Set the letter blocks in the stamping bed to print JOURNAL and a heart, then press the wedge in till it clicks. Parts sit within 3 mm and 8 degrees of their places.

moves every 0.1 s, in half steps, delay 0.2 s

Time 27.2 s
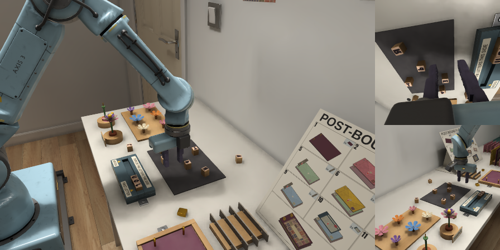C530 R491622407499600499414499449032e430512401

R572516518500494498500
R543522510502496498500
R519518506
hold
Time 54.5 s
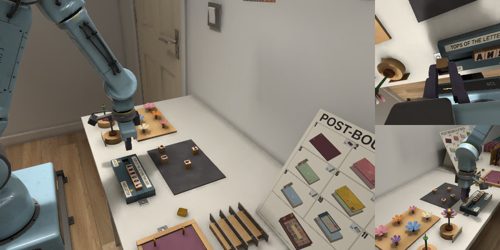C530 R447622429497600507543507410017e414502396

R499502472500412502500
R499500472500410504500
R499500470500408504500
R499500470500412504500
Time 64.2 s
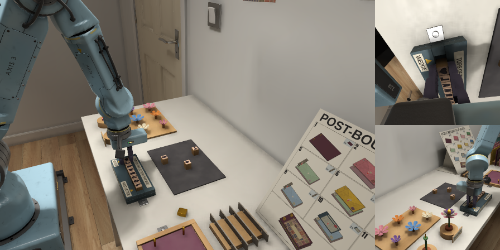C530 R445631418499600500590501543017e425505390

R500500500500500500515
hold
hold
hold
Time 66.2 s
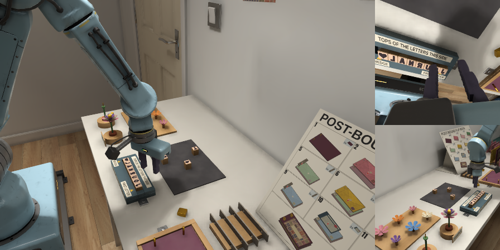C530 R467622398500600501580500441032e424503379

R561500446500584500500
R561500444500584500500
R560506448500578500500
R550518455500568500500
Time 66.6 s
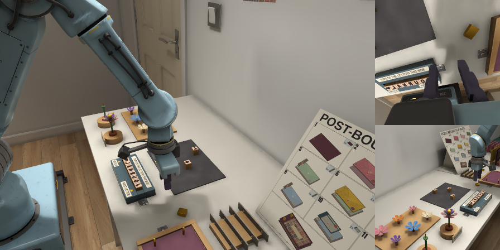C530 R480622386500600500528500404032e430506379

R535526469500550500500
R519530484500526500500
R507524493500510500500
R502512498
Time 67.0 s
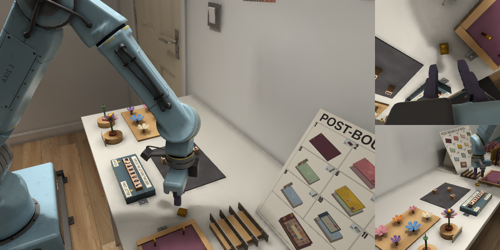C530 R491625376500600500477500403032e438511379

hold
hold
R500512500
R500526500498500498500
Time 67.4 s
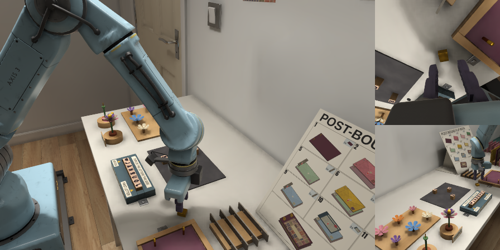C530 R492628375500600500473500404032e441513379

R500534498
R500532498
R500528496
R500524498
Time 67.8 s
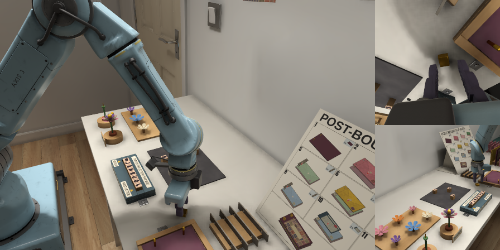C530 R492633375500600499473500404032e443515380

R500512500
R500504500
hold
hold
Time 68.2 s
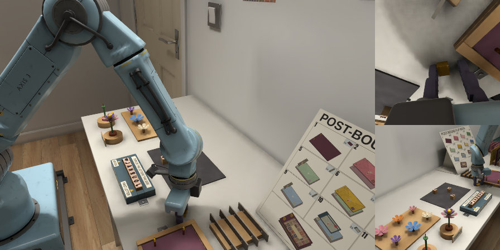C530 R492638375500600499473500404032e446518380

R500500500500502500479
hold
hold
hold
hold
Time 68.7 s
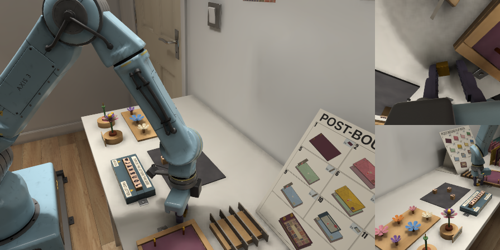C530 R492638374500600499472500404026e446518380

hold
R500498500
R500484500500500500490
R500468502
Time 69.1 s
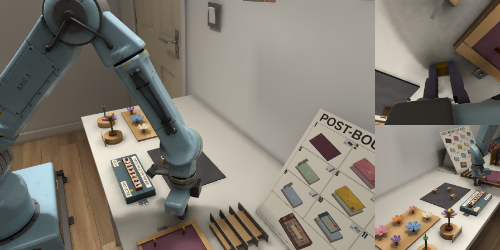C530 R492638375500600499472500404017e446518380

R497444512500506500500
R494428527500514500500
R487438555502528500500
R481464582502542500500
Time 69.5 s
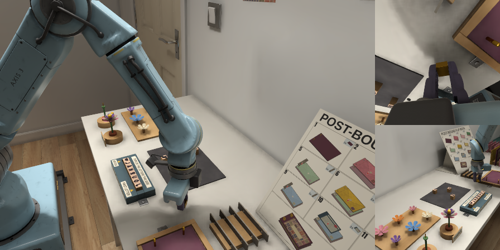C530 R492629376501600499468500405017e442514380

R479494596500550502500
R479516596500550502500
R486542572500536500500
R492558541502522500500
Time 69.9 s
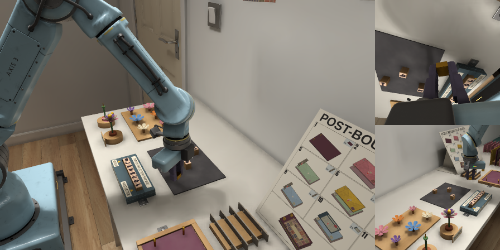C530 R488623394500600500440500420017e433510391

R498556518
R501538506500502500500
R500518500
R500506498
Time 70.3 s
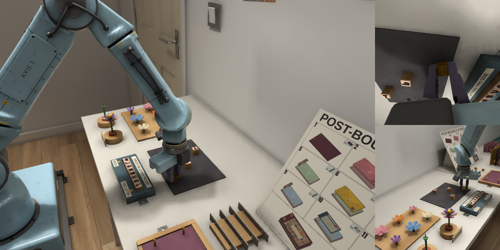C530 R486634403500600500429500429017e436516400

hold
R500500500
hold
R502504502500502500500
R504508502502502502500
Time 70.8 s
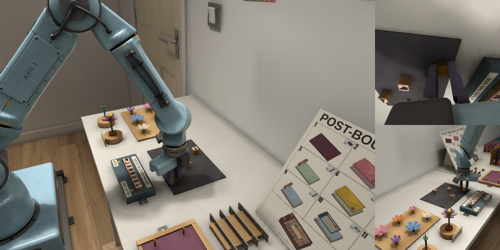C530 R486635402500600500429500429017e438517401

R502510502
R500508500
R500508500
R500500500
